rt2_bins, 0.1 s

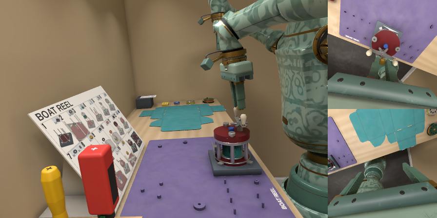R 391 -238 371, 0 0 -100, 0 -100 0, 110. L 364 266 201, -11 -2 -99, 28 -96 -1, 18. Base. Camera 446 907 358, 21 -95 -24, -98 -19 -10

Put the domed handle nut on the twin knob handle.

0 128 128 128 128 128 128 0 128 128 123 126 128 128 234 128 128 128
